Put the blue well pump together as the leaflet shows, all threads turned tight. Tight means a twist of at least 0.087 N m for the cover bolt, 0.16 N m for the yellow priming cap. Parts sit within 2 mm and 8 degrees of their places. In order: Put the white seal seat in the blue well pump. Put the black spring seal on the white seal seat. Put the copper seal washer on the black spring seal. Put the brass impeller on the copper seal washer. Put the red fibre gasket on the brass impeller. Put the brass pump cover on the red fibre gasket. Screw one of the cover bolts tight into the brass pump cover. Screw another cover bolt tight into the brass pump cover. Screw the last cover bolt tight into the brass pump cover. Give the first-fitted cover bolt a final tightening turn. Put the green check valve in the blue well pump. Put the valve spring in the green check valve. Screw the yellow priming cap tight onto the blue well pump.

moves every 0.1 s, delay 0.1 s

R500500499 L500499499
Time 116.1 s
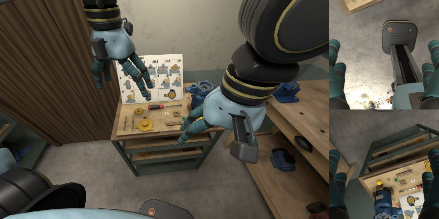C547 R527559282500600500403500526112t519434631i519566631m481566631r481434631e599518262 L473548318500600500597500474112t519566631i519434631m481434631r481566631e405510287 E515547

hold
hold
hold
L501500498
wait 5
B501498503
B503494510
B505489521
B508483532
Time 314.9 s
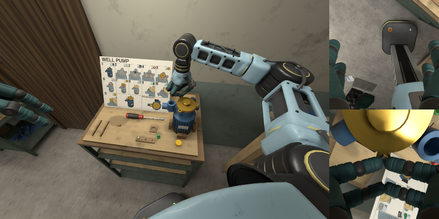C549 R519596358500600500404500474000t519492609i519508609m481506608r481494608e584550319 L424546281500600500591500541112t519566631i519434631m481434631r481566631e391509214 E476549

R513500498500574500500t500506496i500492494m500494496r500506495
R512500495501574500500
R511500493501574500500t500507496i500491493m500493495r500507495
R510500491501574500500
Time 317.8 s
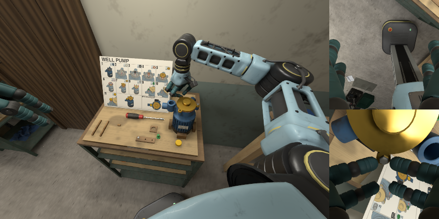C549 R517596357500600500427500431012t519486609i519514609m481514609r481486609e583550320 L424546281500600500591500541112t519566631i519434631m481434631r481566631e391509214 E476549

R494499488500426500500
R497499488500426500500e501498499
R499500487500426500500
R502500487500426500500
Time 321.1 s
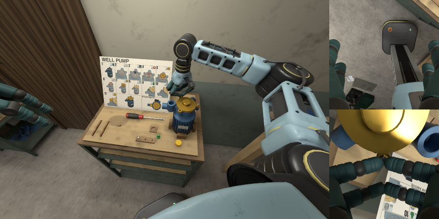C549 R519596358500600500401500483000t519492609i519508609m481505607r481494607e585551319 L424546281500600500591500541112t519566631i519434631m481434631r481566631e391509214 E476549

R512500496500574500500e510498494
R511500493500574500500e510498494
R510500491500574500500
R509500490500574500500
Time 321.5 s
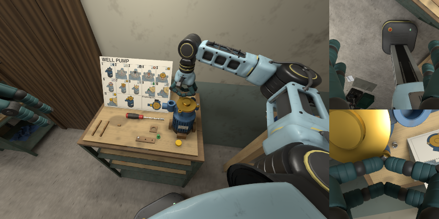C549 R523596357500600500414500551000t519492609i519508609m481505607r481494607e588550317 L424546281500600500591500541112t519566631i519434631m481434631r481566631e391509214 E476549

R507500488500574499500
R505500488500571499500
R503500490500552499500
R501500494500530500500
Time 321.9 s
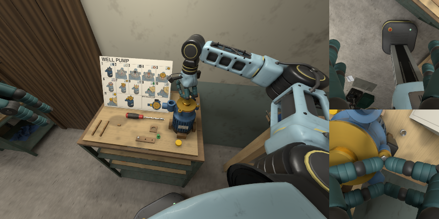C549 R525596355500600500476500597000t519492609i519508609m481505607r481494607e590550316 L424546281500600500591500541112t519566631i519434631m481434631r481566631e391509214 E476549

R501500496500513500500
hold
hold
hold
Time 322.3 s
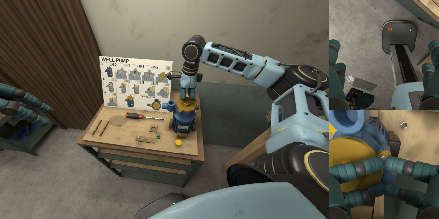C549 R525596353500600500502500600000t519492609i519508609m481505607r481494607e591551315 L424546281500600500591500541112t519566631i519434631m481434631r481566631e391509214 E476549

R501500499500498500500t500505497i500492494m500495496r500505496
R501500500500493500500t500502499i500497498m500498499r500502499
R500500503500474500500t500499500i500501500m500501500r500499500
R499500506500452500500t500496500i500503500m500503500r500497500e495499503
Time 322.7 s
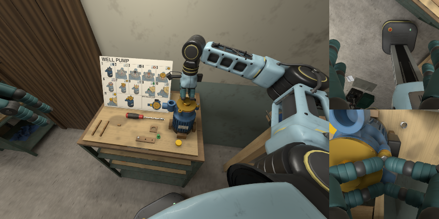C549 R525596353500600500499500600000t519492609i519509609m481506608r481494608e591551315 L424546281500600500591500541112t519566631i519434631m481434631r481566631e391509214 E476549

R497500509500435500500t500494500i500506500m500505500r500495500e492498505
R494500510501426500500i500506500m500506500r500494500e492498505
R491500509501423500500i500504500m500505501r500495501e489500507
R490499507500422500500i500501500e488501507
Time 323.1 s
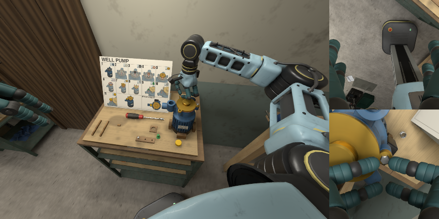C549 R524596356500600500438500578011t519487609i519514609m481511608r481489608e588550317 L424546281500600500591500541112t519566631i519434631m481434631r481566631e391509214 E476549

R489499504500422500500e488501507
R488499502500422500500m500501501e489500506
R488499500500422500500e489500506
R488499497500422500500e492499504
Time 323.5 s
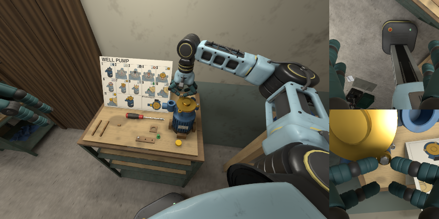C549 R520596358500600500400500506012t519486609i519515609m481513609r481487608e585551319 L424546281500600500591500541112t519566631i519434631m481434631r481566631e391509214 E476549

R488500494500422500500e492499504
R489500492500422500500
R491499490500422500500
R494499488500422500500
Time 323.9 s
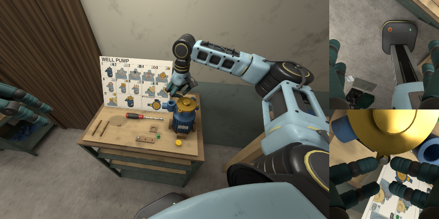C549 R517596357500600500429500429012t519486609i519515609m481514609r481487609e583550320 L424546281500600500591500541112t519566631i519434631m481434631r481566631e391509214 E476549

R496499487500422500500
R499500487500426500500e503499498
R500500490500445500500
hold
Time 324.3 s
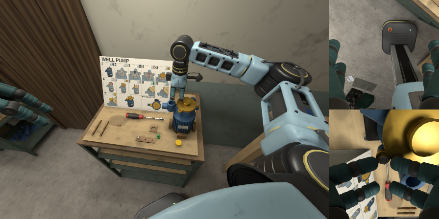C549 R516596353500600500503500400012t519486609i519515609m481514609r481487609e584550320 L424546281500600500591500541112t519566631i519434631m481434631r481566631e391509214 E476549

hold
hold
R500499499
hold
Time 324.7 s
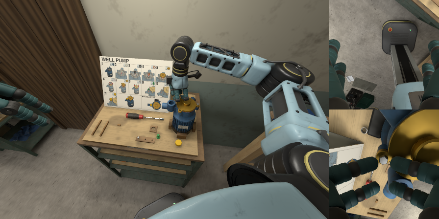C549 R516596352500600500522500402012t519486609i519515609m481514609r481487609e584550319 L424546281500600500591500541112t519566631i519434631m481434631r481566631e391509214 E476549

R500499499500502500500t500505500i500495500m500495500r500504501
R500499501500511500500
R500499502500520500500t500505500i500495500m500495500r500505500
R500500502500519500500t500505500i500495500m500495500r500505500
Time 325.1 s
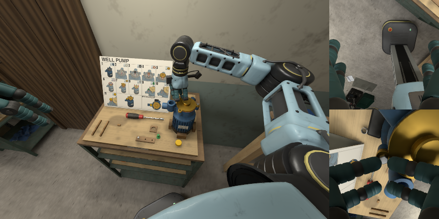C549 R515596353500600500513500401003t519491609i519510609m481509609r481490609e584550320 L424546281500600500591500541112t519566631i519434631m481434631r481566631e391509214 E476549

R500500502500517500500t500501500i500495500m500495500r500505500
R501500503500528500500i500497500m500498500r500502500
R502500506500546501500t500503498i500497497m500497497r500503497
R503500509500561501500t500504497
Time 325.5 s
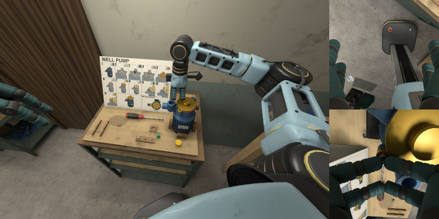C549 R516596354500600500484500401000t519491610i519508610m481506609r481493609e583551320 L424546281500600500591500541112t519566631i519434631m481434631r481566631e391509214 E476549

R505501509500569500500i500496497m500497497r500503497e499498500
R507500508500572500500m500496497r500504497
R509500506500574500500t500504497i500494496
R511500505500574500500
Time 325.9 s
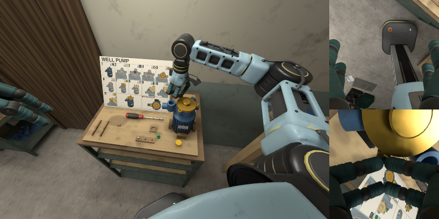C549 R517596357500600500421500439000t519492609i519508609m481506608r481494608e583550320 L424546281500600500591500541112t519566631i519434631m481434631r481566631e391509214 E476549

R512500503500574500500t500505497i500493496m500495497r500505497
R512500500500574499500t500506497i500493495m500494496r500506496
R512500498501574499500e507499496
R512500495501574499500t500507496i500491494m500493495r500507495e509498495
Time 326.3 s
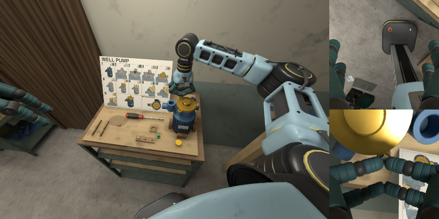C549 R521596358500600499401500514000t519492609i519508609m481505608r481494608e586551318 L424546281500600500591500541112t519566631i519434631m481434631r481566631e391509214 E476549

R511500493501574500500e510497494
R509500491500573500500t500507495i500490492m500492494r500508494
R508500490500573500500
R506500488500573500500
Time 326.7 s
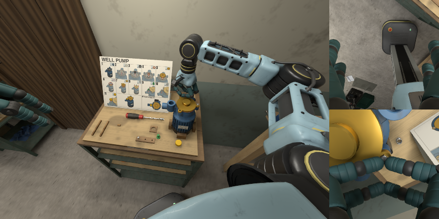C549 R524596356500600500440500580000t519492609i519509609m481505608r481494608e589550317 L424546281500600500591500541112t519566631i519434631m481434631r481566631e391509214 E476549

R504500488500570500500
R502500490500552500500
R501500494500531500500
hold
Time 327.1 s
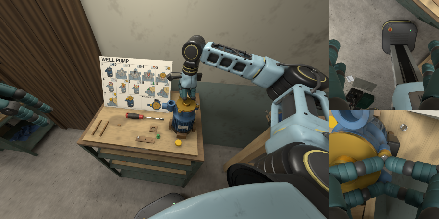C549 R525596354500600500498500600000t519492609i519509609m481505608r481494608e591551315 L424546281500600500591500541112t519566631i519434631m481434631r481566631e391509214 E476549

R500500498
hold
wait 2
R500500499500499500500t500505497i500492495m500494496r500506496
R500500500500494500500t500502499i500497498m500498499r500502499
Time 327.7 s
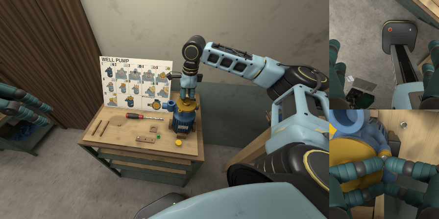C549 R525596353500600500502500600000t519492609i519509609m481505608r481494608e591551315 L424546281500600500591500541112t519566631i519434631m481434631r481566631e391509214 E476549

R500500503500476500500t500499500i500501500m500501500r500499500
R499500506500455500500t500496500i500504500m500503500r500497500e496498502
R497500509500438500500t500494500i500506500m500505499r500495499e492497505
R494500509500430500500t500494500i500506500m500506500r500494500
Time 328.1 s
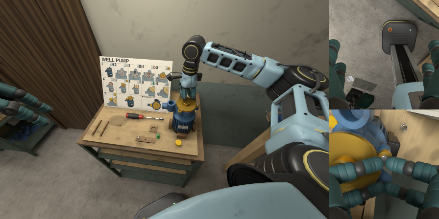C549 R525596355500600500474500597005t519490609i519511609m481508609r481492609e590551316 L424546281500600500591500541112t519566631i519434631m481434631r481566631e391509214 E476549

R492500508501427500500t500497500i500503500
R491499507501427500500m500504501
R490499505501426500500
R489499502500426500500r500499500e490499505
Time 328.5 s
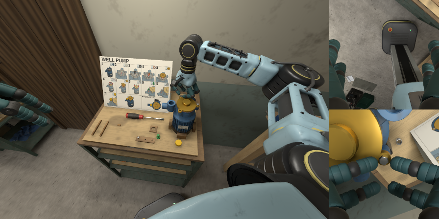C549 R523596358500600500414500551013t519486609i519515609m481513609r481487609e587551318 L424546281500600500591500541112t519566631i519434631m481434631r481566631e391509214 E476549

R489500500500426500500e489498506
R488499498500426500500e489498506
R489499496500426500500e492499504
R489499494500426500500
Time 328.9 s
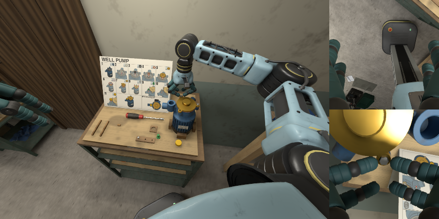C549 R519596358500600500403500474013t519486609i519515609m481514609r481486609e584550319 L424546281500600500591500541112t519566631i519434631m481434631r481566631e391509214 E476549

R491500491500426500500
R493500489500426500500
R495500488500426501500
R497499487500426501500e501500499
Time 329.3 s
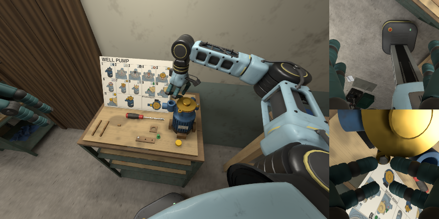C549 R516596356500600500451500413013t519486609i519515609m481514609r481486609e583551320 L424546281500600500591500541112t519566631i519434631m481434631r481566631e391509214 E476549

R499499487500426501500e504499498
R501499487500426500500e504499498
R503499488500427500500e505498497
R505499489500430500500
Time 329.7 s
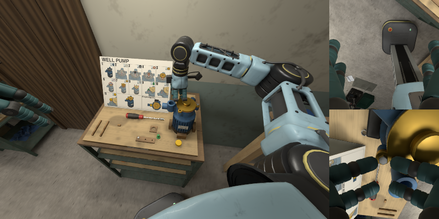C549 R516596352500600500528500404013t519486609i519514609m481514609r481486609e585551319 L424546281500600500591500541112t519566631i519434631m481434631r481566631e391510214 E476549

R505500492500448500500
hold
hold
hold
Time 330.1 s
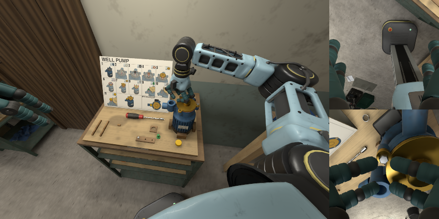C549 R517596350500600500573500432013t519486609i519514609m481514609r481486609e586551318 L424546281500600500591500541112t519566631i519434631m481434631r481566631e391509214 E476549

hold
hold
Rt500505500i500495500m500495500r500505500
hold
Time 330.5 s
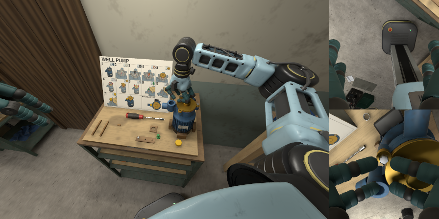C549 R517596350500600500575500433011t519487610i519514609m481513609r481487609e586551318 L424546281500600500591500541112t519566631i519434631m481434631r481566631e391509214 E476549

Rt500505499i500495500m500495500r500505500
Rt500505499i500495500m500495500r500505500
Rt500501500i500495500m500495500r500505500
Rt500501499i500499499m500499499r500501499
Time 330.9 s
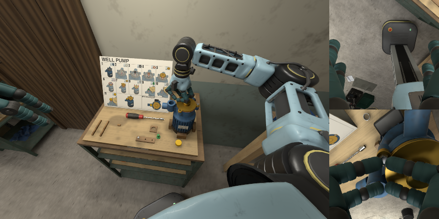C549 R517596350500600500574500433001t519491610i519509610m481507609r481493609e586551318 L424546281500600500591500541112t519566631i519434631m481434631r481566631e391509214 E476549

R500500499500503500500t500503497i500496496m500497497r500502497
R498500502500522500500i500497497
R496500505500544500500t500504498i500495498r500503498
R496500508500561500500t500504498i500495497m500496498r500504498
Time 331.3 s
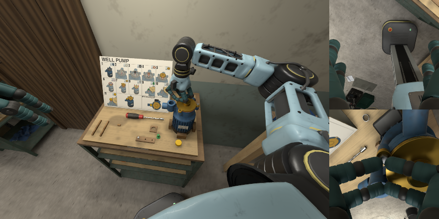C549 R516596350500600500561500421001t519491609i519509609m481506608r481493608e585551319 L424546281500600500591500541112t519566631i519434631m481434631r481566631e391509214 E476549

R497500510501570500500t500505497i500494496m500496497
R499500511501572500500i500493496m500495497e495498502
R501500511501574500500i500493495r500505497
R503500510500574500500t500506496i500492495m500494496r500505496
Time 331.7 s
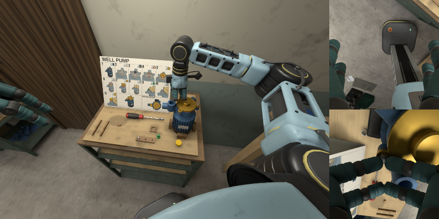C549 R516596354500600500490500400001t519491609i519509609m481506608r481494608e584551320 L424546281500600500591500541112t519566631i519434631m481434631r481566631e391509214 E476549

R506500510500574501500
R508500508500574500500t500507495i500491493m500494495r500506495
R510500507501575500500e503499498
R511500505501575500500i500490493m500493495r500507495e506499497
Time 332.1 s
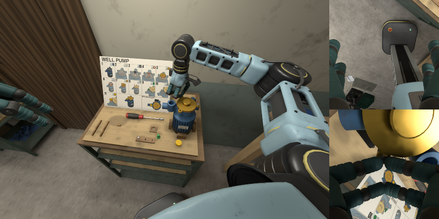C549 R517596357500600500422500438001t519491609i519508609m481505608r481494607e583551320 L424546281500600500591500541112t519566631i519434631m481434631r481566631e391509214 E476549

R512500503501575500500e507497496
R512500500500574500500
R513500498500574500500
R512500496500574500500
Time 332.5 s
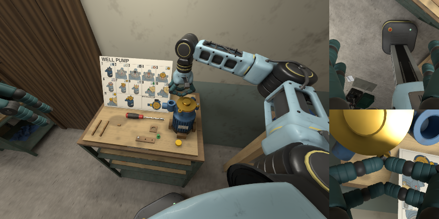C549 R521596358500600500401500513000t519492609i519508609m481505608r481494607e586550318 L424546281500600500591500541112t519566631i519434631m481434631r481566631e391509214 E476549

R511500493500574500500
R510500491500574500500
R508500489500574500500e509498494
R506500488500574500500
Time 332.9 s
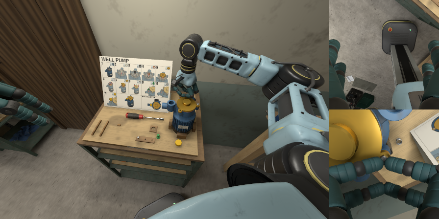C549 R524596356500600500440500580000t519492609i519508609m481505608r481494607e589551317 L424546281500600500591500541112t519566631i519434631m481434631r481566631e391509214 E476549

R504500487500571500500
R502500490500552499500
R501500493500531499500
hold
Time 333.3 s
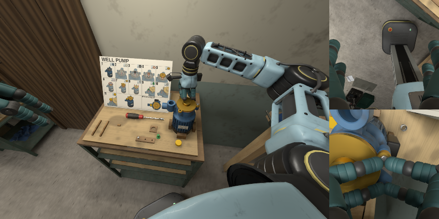C549 R525596353500600500498500600000t519492609i519508609m481505608r481494607e591550315 L424546281500600500591500541112t519566631i519434631m481434631r481566631e391509214 E476549

hold
hold
hold
R500499499500500500500
hold
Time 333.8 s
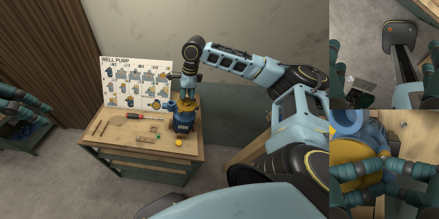C549 R525596353500600500503500600000t519492609i519508609m481505608r481494607e591550315 L424546281500600500591500541112t519566631i519434631m481434631r481566631e391509214 E476549

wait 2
R500500499500498500500i500492495m500494496r500506496
R500500499500493500500t500503498i500497498m500497498r500502498
R500500502500476500500t500499500i500501500m500501500r500499500
R499500506500456500500t500497500i500503500m500504500r500496500
R497500508500440500500t500494500i500505500m500506500r500495500
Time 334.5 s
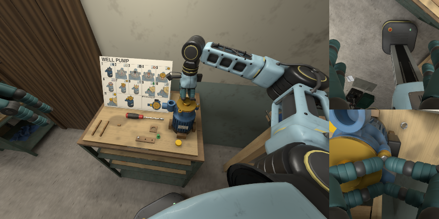C549 R525596354500600500490500600001t519492609i519509609m481507608r481493608e590551316 L424546281500600500591500541112t519566631i519434631m481434631r481566631e391509214 E476549

R495500509501432500500i500506500m500507500r500494500
R493499508500430500500i500503500m500505501r500495501e491500505
R492499507500429500500r500497501e491498505
R491499505500428500500e491497505
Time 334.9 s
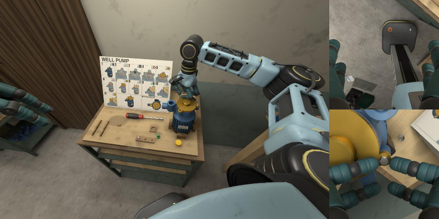C549 R523596357500600500428500569012t519486609i519514609m481513608r481487608e588551317 L424546281500600500591500541112t519566631i519434631m481434631r481566631e391509214 E476549

R489499503500428501500
R488499501500428501500
R488500498500428500500
R489500496501428500500
